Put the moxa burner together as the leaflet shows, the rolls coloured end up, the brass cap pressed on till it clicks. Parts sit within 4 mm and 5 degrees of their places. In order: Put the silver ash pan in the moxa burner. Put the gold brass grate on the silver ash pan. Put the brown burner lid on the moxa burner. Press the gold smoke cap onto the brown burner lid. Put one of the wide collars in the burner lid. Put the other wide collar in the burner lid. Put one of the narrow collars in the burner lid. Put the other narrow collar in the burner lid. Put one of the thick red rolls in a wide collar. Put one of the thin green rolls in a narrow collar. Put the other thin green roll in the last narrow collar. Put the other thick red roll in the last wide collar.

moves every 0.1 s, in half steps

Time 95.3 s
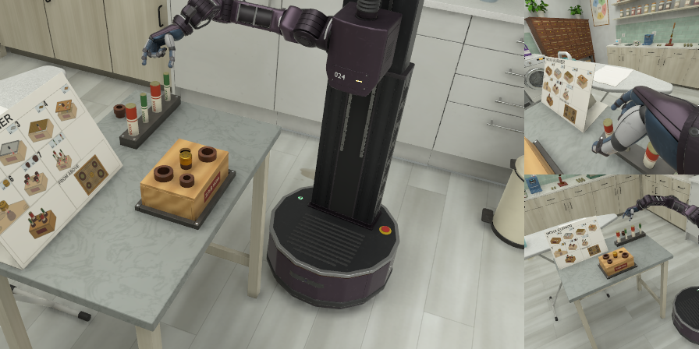C539 R434686599492571430401500512041t513503605i513576606m505537562r492533555l482533549e477681687

R423532568500500500500
R427542566
R432554562
R436564555499500502500
R441572551
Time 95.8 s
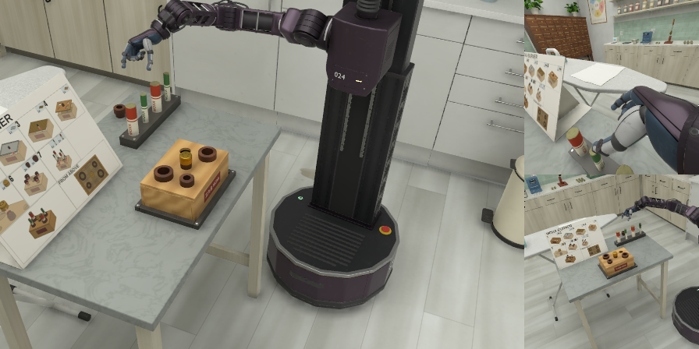C539 R416699615493571430401500511041t513503605i513576606m505537562r492533555l482533549e481691694

R447580548
R452588544500500500500
R457590539
R459594536e503490507
R463590534e494474499
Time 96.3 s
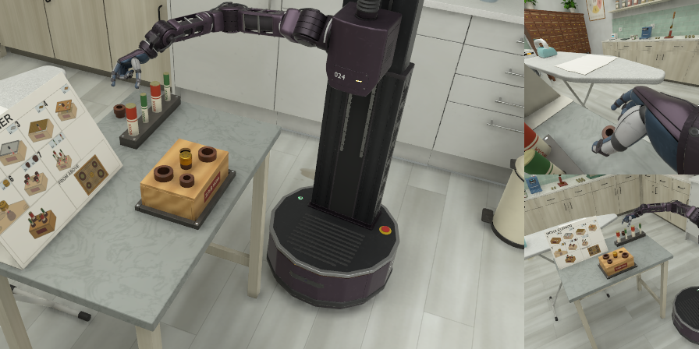C539 R404722625493571430401500510041t513503605i513576606m505537562r492533555l482533549e484694697

R470574526e489470491
R479554520e488474488
R489530510e492486490
hold
R501498498
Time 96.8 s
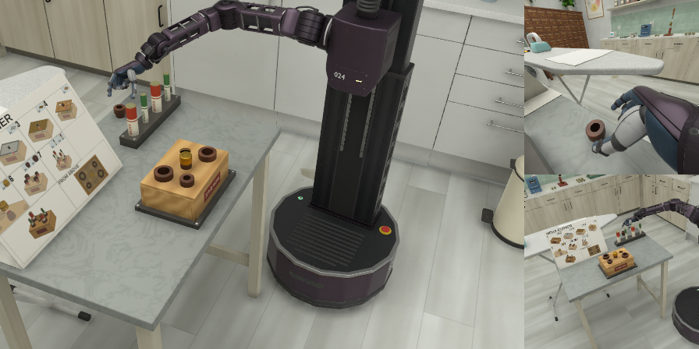C539 R400731629493571430401500510041t513503605i513576606m505537562r492533555l482533549e482689695

hold
hold
R502512485t500503500i500496500
R502526473
R500530469
R501526472t500503500i500496500
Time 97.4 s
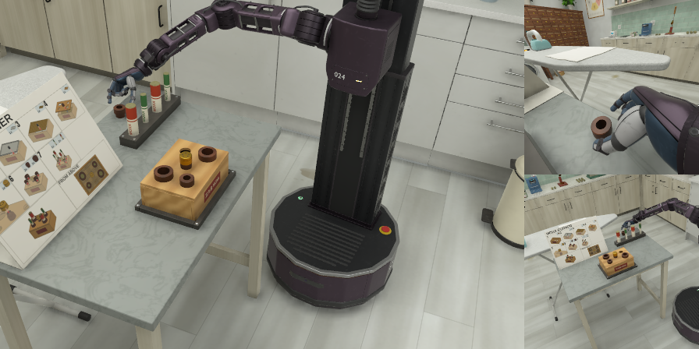C539 R400735625493571430401500510037t513505605i513572606m505537562r492533555l482533549e479687691

R502520478i500496500
R503516483t500503500i500496500
Rt500503500i500496500
Rt500503500i500495500
Rt500503500i500495500
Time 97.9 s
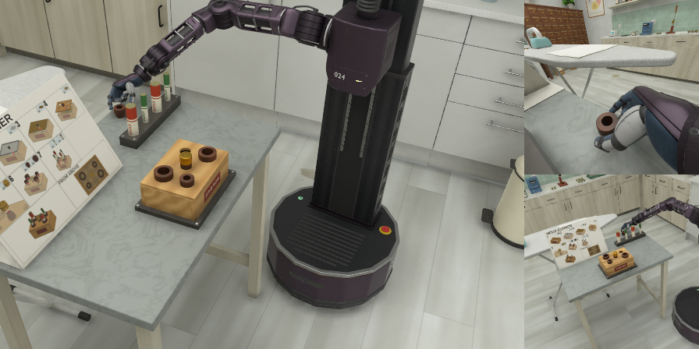C539 R400739622493571430401500511029t513509605i513565606m505537562r492533555l482533549e477685687

Rt500504500i500495500
Rt500504500i500494500
Rt500504500i500494500
Rt500505500i500494500
Rt500501500i500498500
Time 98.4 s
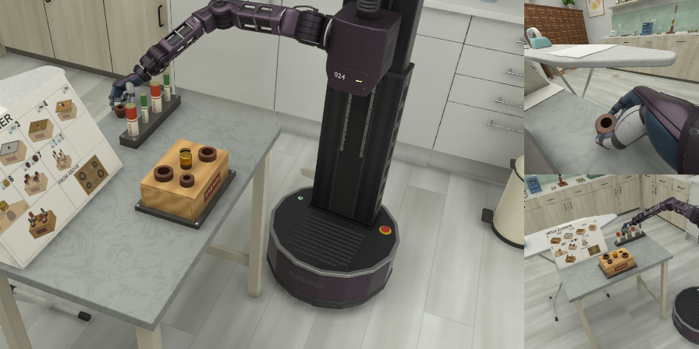C539 R400739622493571430401500511022t513513605i513559606m506537562r492533555l482533549e477685687

Rt500504499i501494498
Rt500509498i501490497m500500498r500501498l501500499
Rt500513498i501487497m500500497r500500497l501500498
Ri501489497
Rt501514498i502488497m500500497r500500498l500500498
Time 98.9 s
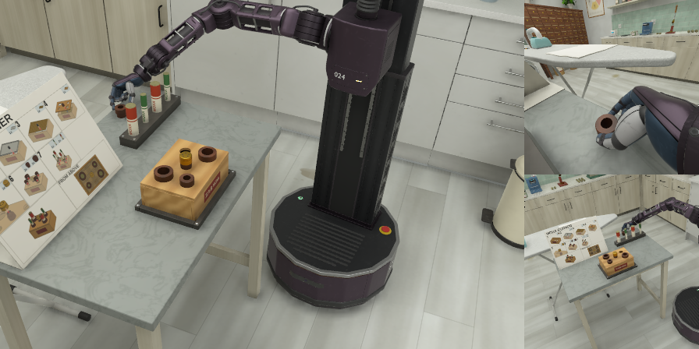C539 R400739622493571430401500511020t513514604i512557605m506537560r492534553l482533548e477685687

R505500496t501513498m500500497r500500498l500500498
Rr500500498
hold
Rm500500497r500500498l500501498
hold
hold
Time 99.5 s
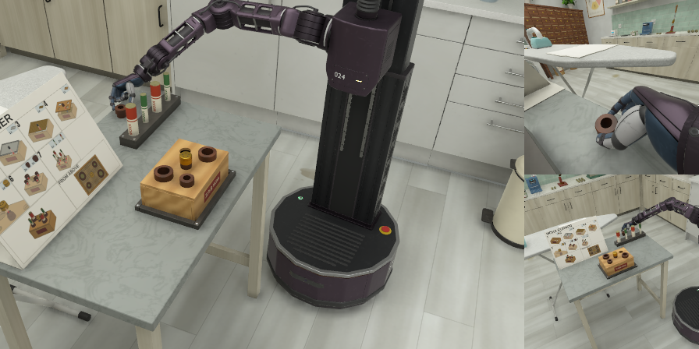C539 R400739622493571430401500511020t513514604i513557605m506537555r492533550l482534545e477685687

R504488498m500501498r500501498l500501498
R505472496
R510448492500498500500
R513430487e509500520
R519408481500496500500t502513498r499501499e507498516
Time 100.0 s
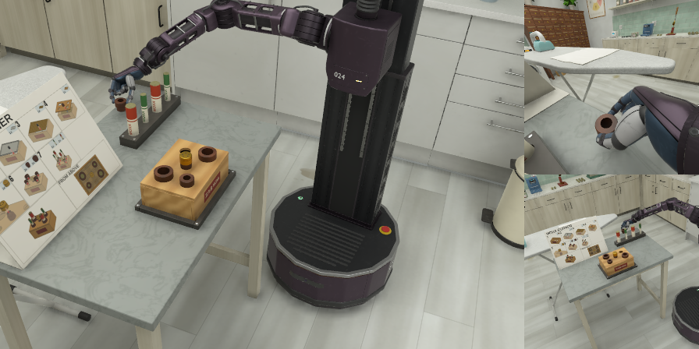C539 R401730620493571430400500510021t513514604i513557605m506538553r492534548l482535543e479686690

R523398474500496500500
R532396463499494502500
R539406451500492500500
R550424437500488500500
R560444424500486500500
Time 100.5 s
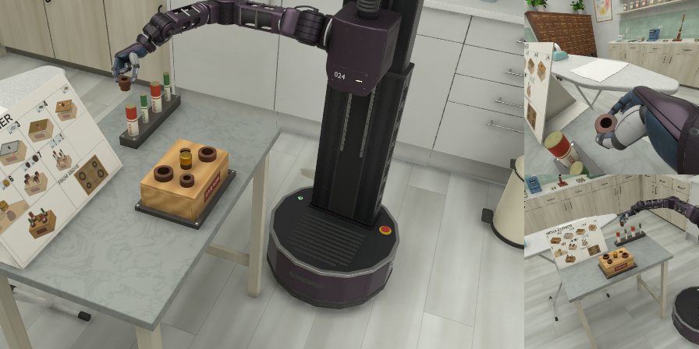C539 R409707611497571430400500504021t514514605i513557605m506538553r491535547l482535543e479684691

R568462415500484500500
R570476412500484500500
R573488411500484500500
R573498411500484500500
R572506413500484500500
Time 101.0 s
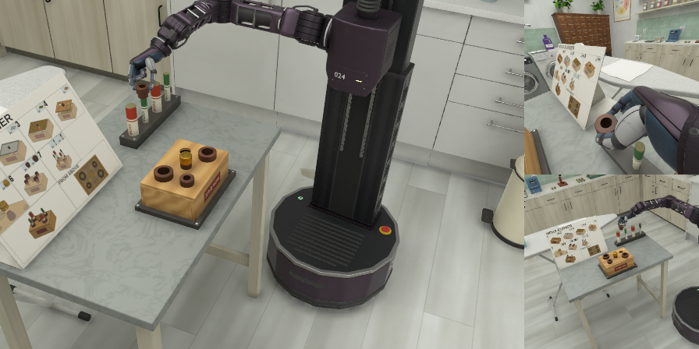C539 R426702589506571430400500491021t514514605i513557605m506538553r491535547l482535543e475679683

R572510413500484500500
R572514413498484499500
R572518413498484499500e486476442
R572524413500484500500
R569526413500486500500
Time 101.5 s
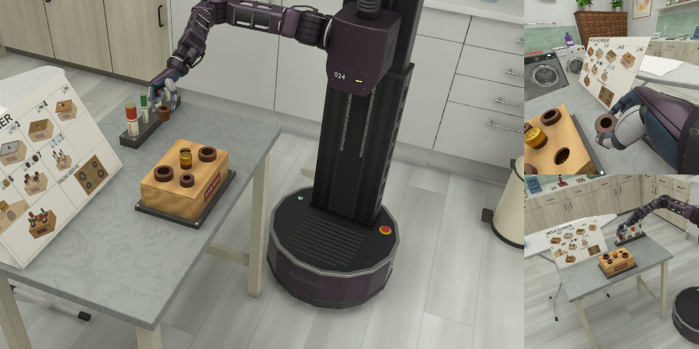C539 R444706567516571431403500477021t514514605i513557605m506538553r491535547l482535543e471674670

R567534417500486500500
R563534424500486500500
R552530438500488500500
R538520457500492500500
R521510478
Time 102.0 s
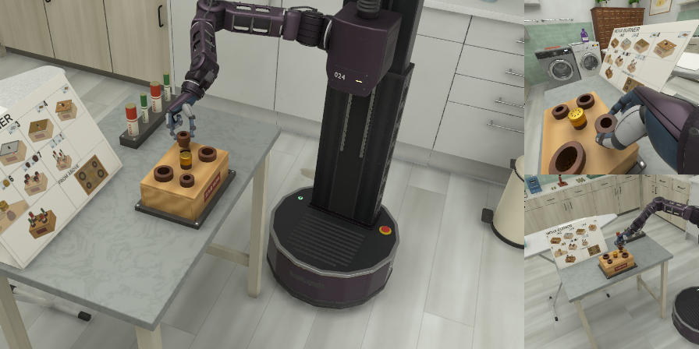C539 R458713550523571433405500468021t514514605i513557605m506538553r491535547l482535543e470673654

hold
hold
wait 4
R501498503
hold
hold
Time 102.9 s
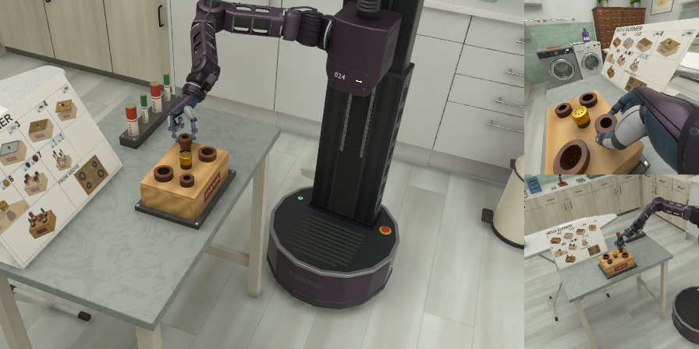C539 R459714549523571433406500467021t514514605i513557605m506538553r491535547l482535543e470673653

hold
R502502501
R501506503502500501500
R501512503
R502518501
R503522499
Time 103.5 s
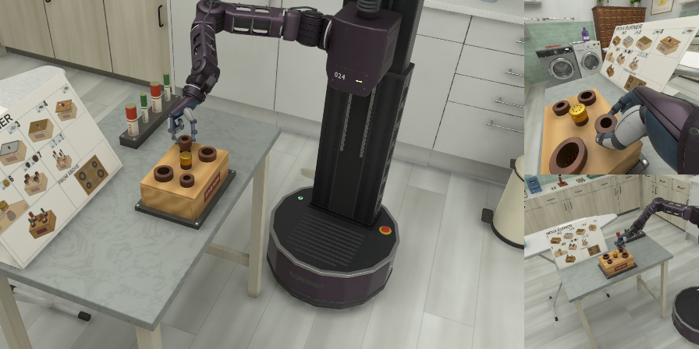C539 R458716550523571434406500467021t514514605i513557605m506538553r491535547l482535543e470674653

R503522499
R502520501
R502518501
R502510501
R503504499
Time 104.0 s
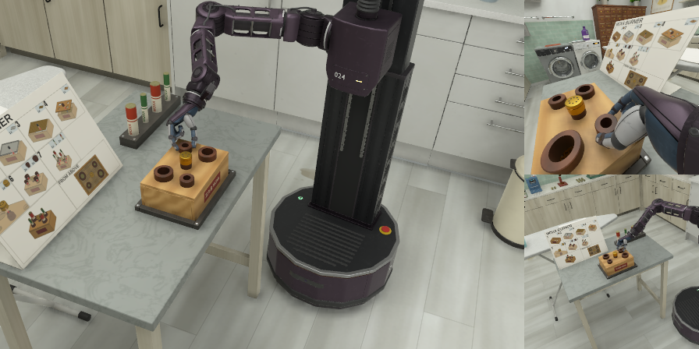C539 R458721550523571434406500467021t514514605i513557605m506538553r491535547l482535543e469676652

hold
hold
R503498499t500507499i500494499
R503496499t499500500i500499500
R503494499t500498500i500502500
R502492501t500496500i500504500
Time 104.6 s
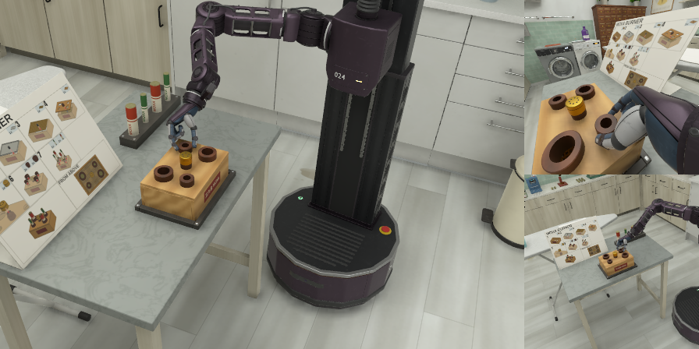C539 R458721550523572434406500467024t514512605i513559605m506538553r491535547l482535543e470676652

R499486509t500490500i500513500m500499502r500500501l500500501e501486510
R496478521i500514500m500499506r500499505l501498502e501488522
R488466542t499496500i500510500m500498506r500499504l500498504
R479456562500502500500m500499506l500499503
R472452581500504500500t499502500m500500504r500500502l500500502
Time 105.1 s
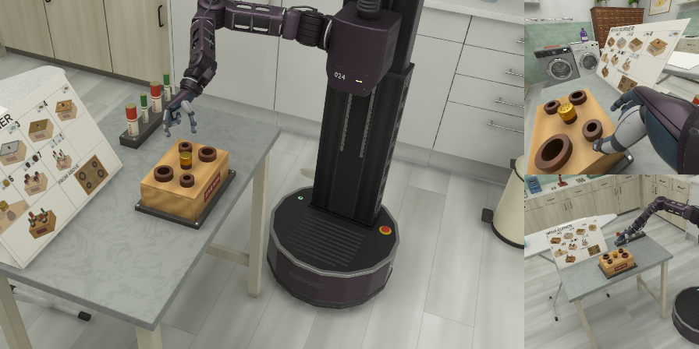C539 R455713559522571434405500468036t513505605i513573606m506536560r491534551l482533546e470674661

R467452592502506501500l500501503
R465458600502506501500m500501502r500500502
R462466604502508501500r500500502
R461476605502508501500
R460486604502506501500r500500502
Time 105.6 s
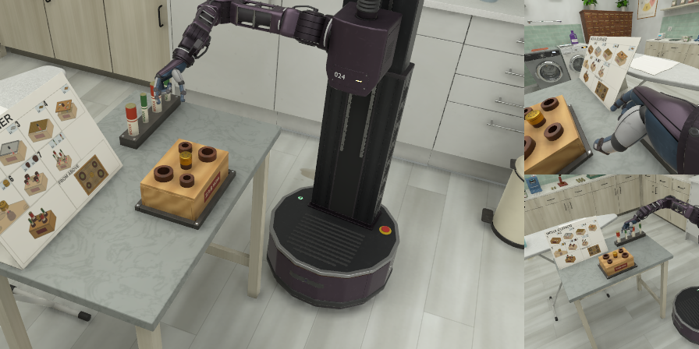C539 R445705585518572433403500474036t513506605i513573606m506537562r491534554l481534549e475680684

R460496604502506501500
R459502606503508499500l501499500e541546567
R460508607503508499500
R461514605500506500500l500499501
R461518605502506501500l500500501
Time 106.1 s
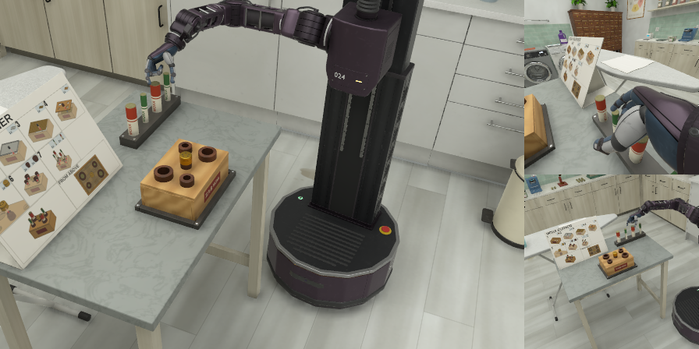C539 R435707612514573433402500480036t513506605i513573606m506537562r491534555l482533549e486690701

R462520601502506501500l500500501
R466520587503506499500e533526530
R473518568500506500500
R487510537
R496504514
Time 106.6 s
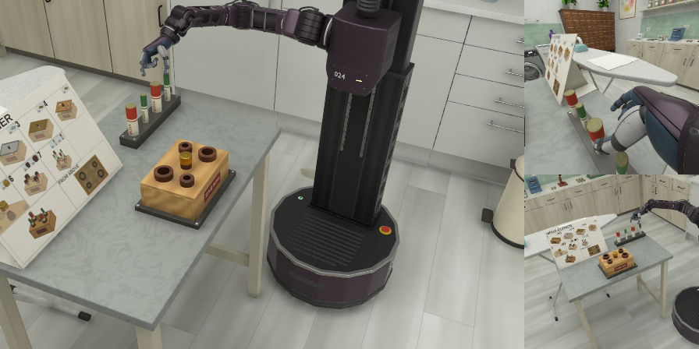C539 R428710629511573432401500484036t513506605i513573606m506537562r491534555l482533550e494696708

hold
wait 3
R502500497
R501500494
hold
hold
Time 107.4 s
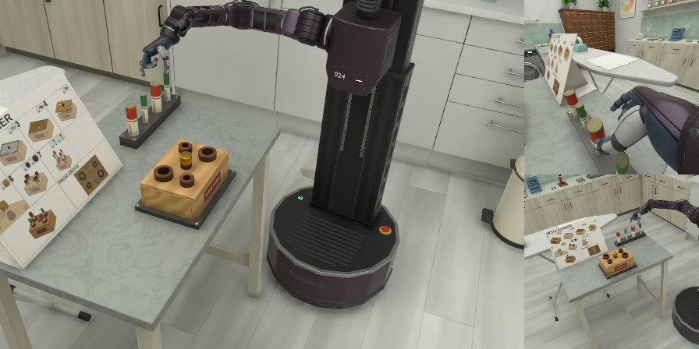C539 R428711628511573433401500484036t513506605i513573606m506537562r491534555l482533550e493696708

hold
R504514486t500504500i500496500
R507528474
R507534469503500499500t500504500i500496500
R507530474t500504500i500496500
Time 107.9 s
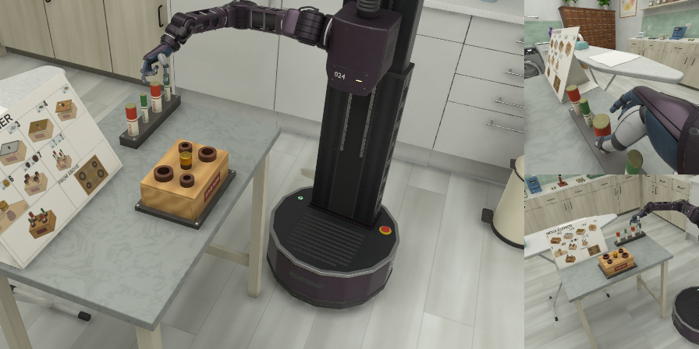C539 R428716624511574433401500484030t513509605i513569606m506537562r491534555l482533550e492695707

R505522480t500504500i500495500
R504516486t500504500i500495500
R502508492t500504500i500495500
Rt500504500i500494500
Rt500504500i500494500
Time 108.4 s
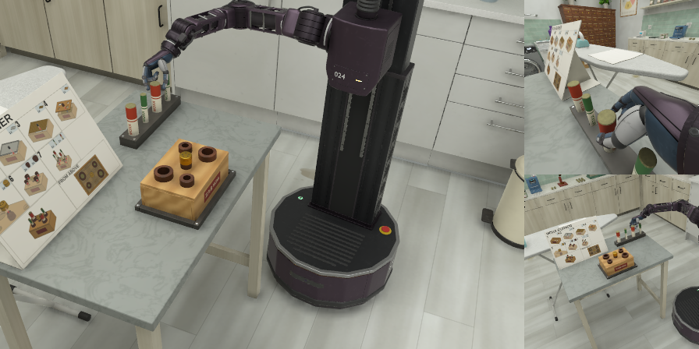C539 R429719622511574433401500484021t513515605i513561606m506537562r491534555l482533550e491694706

Rt500504500i500494500
Rt500505500i500494500
Rt500505500i500494500
Rt500503499i500496499
Rt500507498i501491497m500500498r500500499l501500499
Rt501512497i502487496m500500497r500500497l501500498
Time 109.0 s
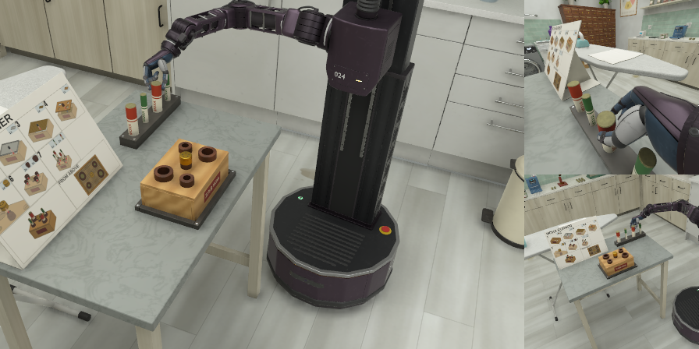C539 R429719622511574433401500484016t513517604i513556605m506537561r491534555l482533550e491694706

Rt501513497
Rt501514497m500500497l501500498
R502492497m500500497r500500498l500500498
R502482497r500500498
R505462496m500500497r500500498l500500498e496502495
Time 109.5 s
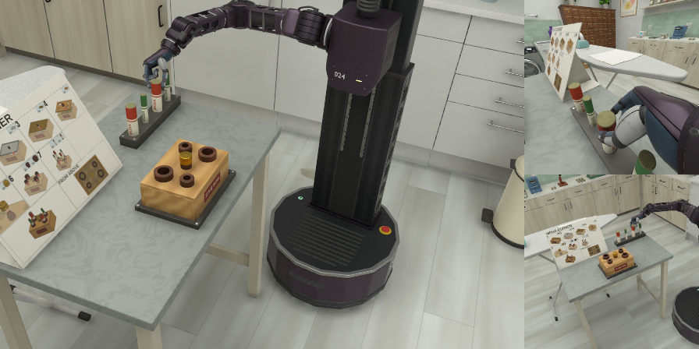C539 R429717622511574433401500484015t513518604i513556605m506537557r492534552l482533547e491694706

R507440493e493498493
R516424474m500500498r500500498l500501498e483488485
R528418451500498500500m500500498r500500498e473478474
R539418432
R544420424500496500500m500501498r500501498l500501498
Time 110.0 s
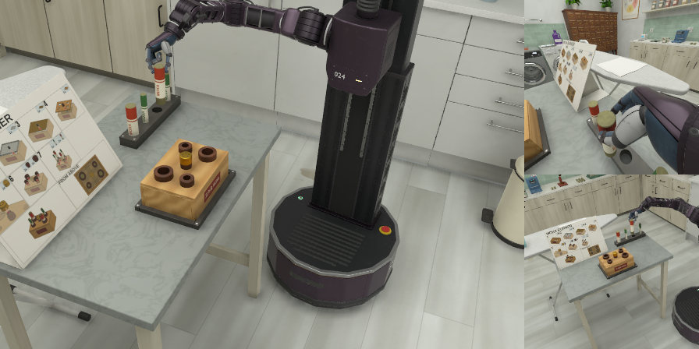C539 R435698612511574433401500483015t512518604i513556605m506537554r492534549l482534544e486690701

R546428420
R548434417
R551446412500498500500
R556458405500496500500
R558474402500496500500r500501499
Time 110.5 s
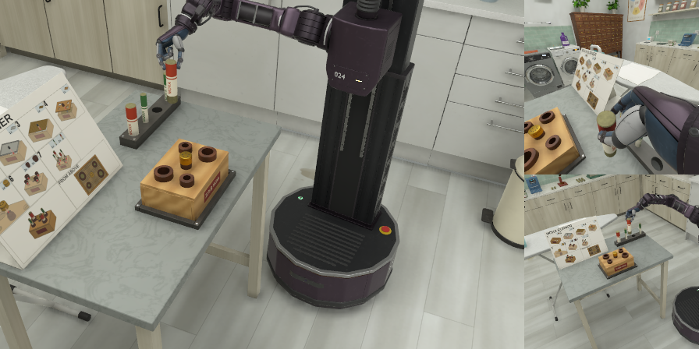C539 R447684590513574434402500481016t512518604i513556605m506538553r492535547l482535543e477679687

R559488400499496502500
R560498401499496502500
R559504403500496500500
R559510403e486460419
R559514400500496500500
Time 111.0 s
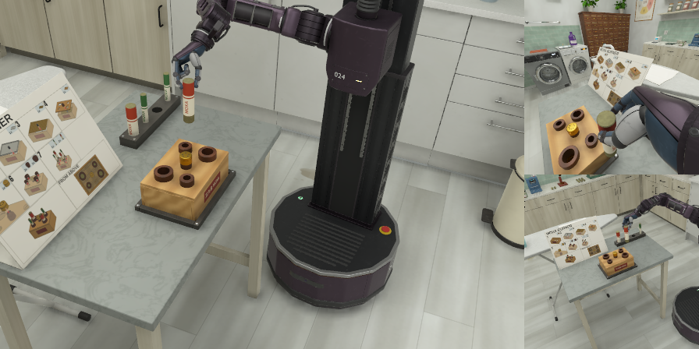C539 R462685565515574434402500478016t512518604i513556605m506538553r492535547l482535543e471669668

R558514402
R558520404500496500500
R550518418
R540514435
R526508462
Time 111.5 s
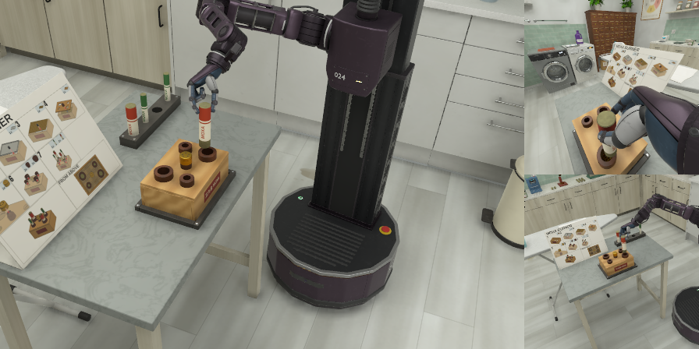C539 R473689545517574435403500476016t512518604i513556605m506538553r492535547l482535543e472664646

R514502485
Rt502513497r500501500
R502498501
hold
hold
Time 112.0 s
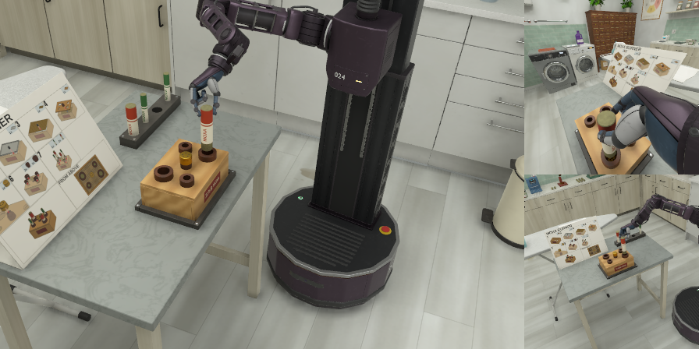C539 R474690544516574435403500476015t513519604i513556606m506538553r492536547l482535543e472663643

hold
R503498502
hold
R503496502
hold
hold
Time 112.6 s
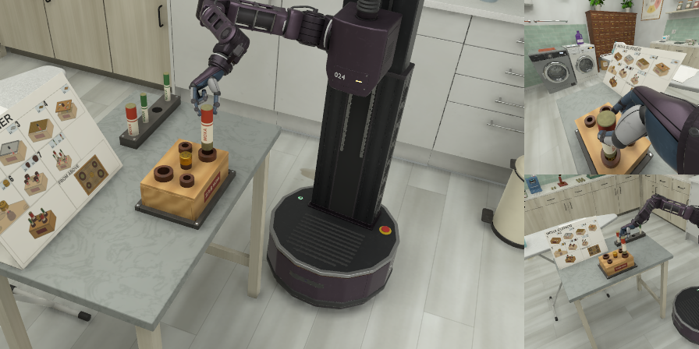C539 R474689544517574435403500476015t513519604i513556606m506538553r492536547l482535543e472663644

hold
R502502501500498500500
R502506501
R502512501501498498500
R504518500
R503522499
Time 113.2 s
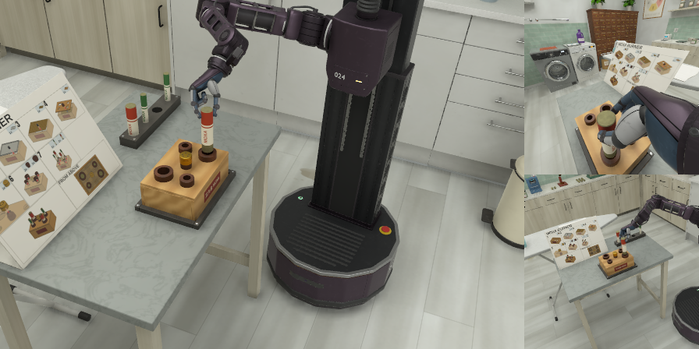C539 R474692544518574435403501475015t513519604i513556606m506538553r492536547l482535543e472664644

R502524501
R502528501e499506502
R503534502
R503540499
R502546501
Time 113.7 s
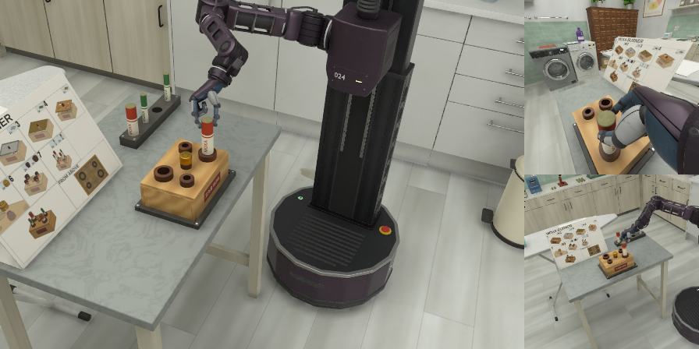C539 R474699544518574435403501475015t513519604i513556606m506538553r492536547l482535543e471667644

R502544501
R502540501
R503530499
R503520499
R503510502
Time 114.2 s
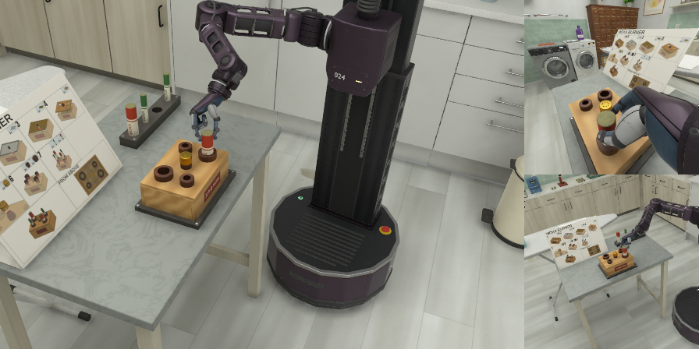C539 R474709544518574435403501474015t513519604i513556606m506538553r492536547l482535543e471671643

hold
R502500501
hold
hold
R502498501t500506499i500493498
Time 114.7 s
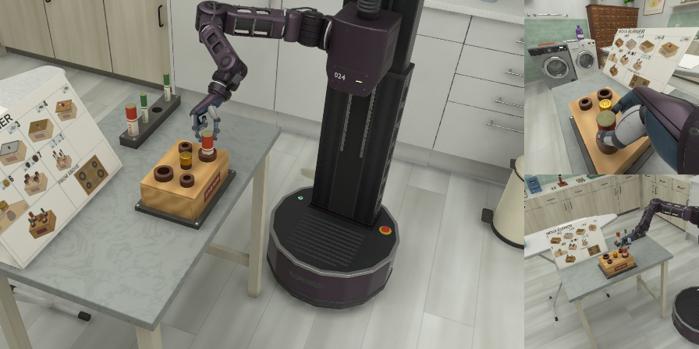C539 R474709544518574435403501474015t514519604i513556606m506538553r492536547l482535543e471671643

R502496501t499500500i500499500
R502494501t500498500i500502500
R503490502t500496500i501504500
R503484507t500492500i500511500m500499502r500500501l500500501
R498476518m500499506r500497503l501498502
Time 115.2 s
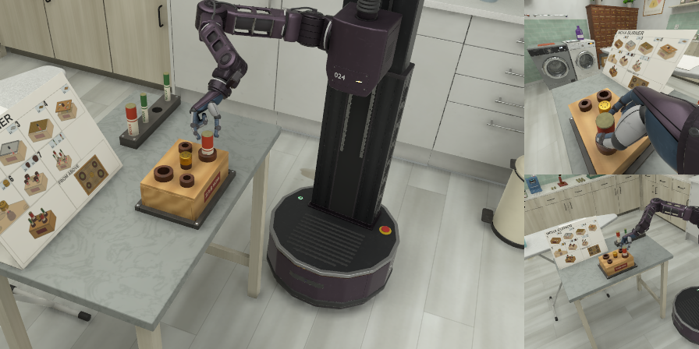C539 R474707545518574435403501475025t513512604i513563606m506537554r492536547l481535543e471671644

R490466539500504500500t500498500i500506500m500498506r500499504l501498504
R481458561500508500500t500501500m499499506r500497504l500499503
R474462585500512500500m499500504r500500505l500500502
R468472598501514503500l500500503
R466480606502516501500m500501502
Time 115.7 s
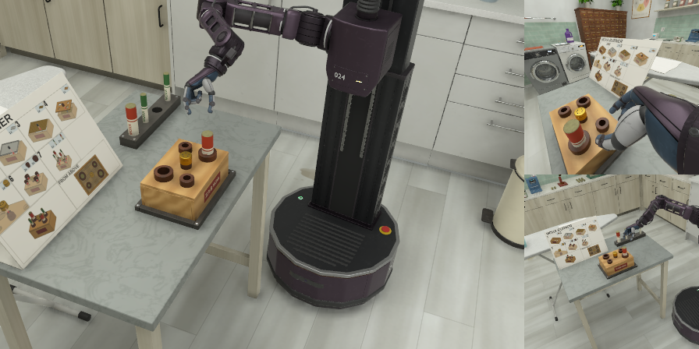C539 R467699564512574434401500483027t513512604i513567606m505536561r492534554l482533548e470671660

R463484606500516500500r500500502
R462486608500516500500l500500502
R462490608502516501500
R464492609502518501500
R465496607500518500500
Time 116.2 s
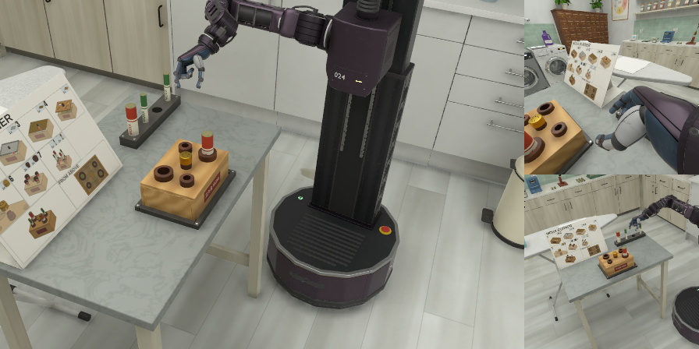C539 R457696591502574433400500498027t513512604i513567606m505537562r492534555l482533550e476679685

R463502606500518500500e547548585
R461508605502516501500
R461516605502516501500e558540578
R463522606502518501500e566522580
R464528605500518500500e568516570
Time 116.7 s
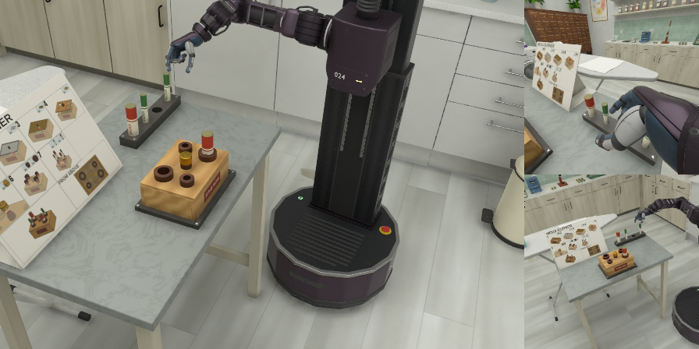C539 R447700618491574433401500513027t513512604i513567606m505537562r492534555l482533550e489689705

R463530602500518500500
R465536600500516500500
R464540597502516501500
R472538581502514501500e551520531
R478530564502512501500e539518521
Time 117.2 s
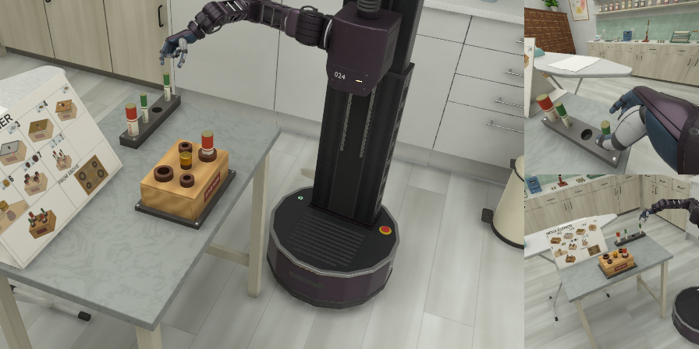C539 R439709642483574435403500525027t513512604i513567606m505537562r492534555l482533550e505693718

R488518535
R495508511
hold
hold
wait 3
R500498496
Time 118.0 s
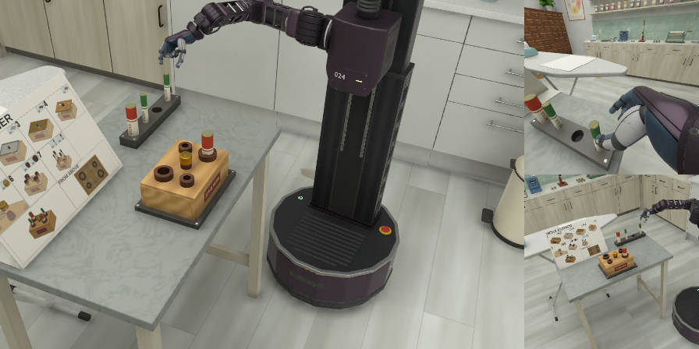C539 R437710645481574436404499527027t513512604i513567606m505537562r492534555l482533550e508695719

hold
R500500496
hold
hold
hold
R499514486t500505500i500495500
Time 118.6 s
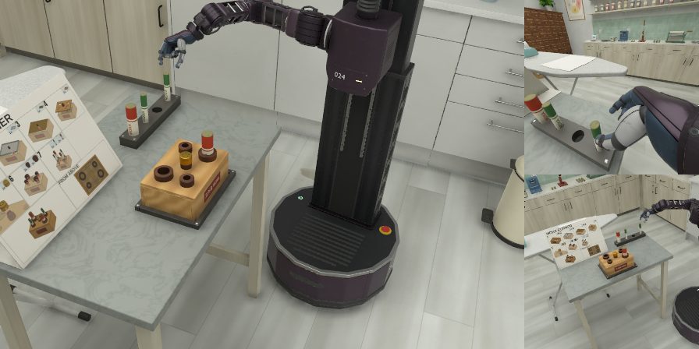C539 R437711644481574436404499527027t513512604i513567606m505537562r492534555l482533550e508695719

R497528475
R493534470i500494500
R493530473t500504500i500494500
R496524479t500504500i500494500
R499516486i500494500
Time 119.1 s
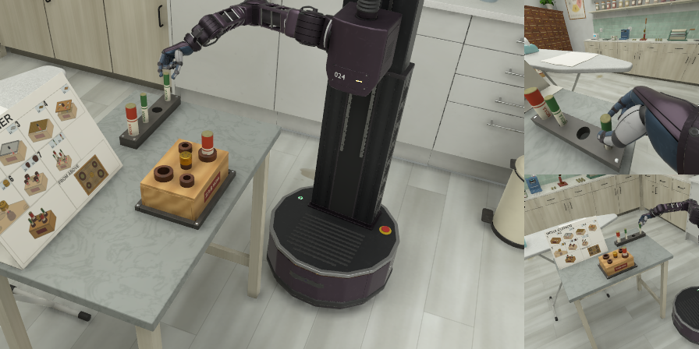C539 R436718639481574436404499527016t513519604i513558606m505537562r492534555l482533550e504695717

R501508491t500504500i500494500
Rt500504500i500494500
Rt499504500i500493500
Rt499504500i500493500
Rt500504500i501493500
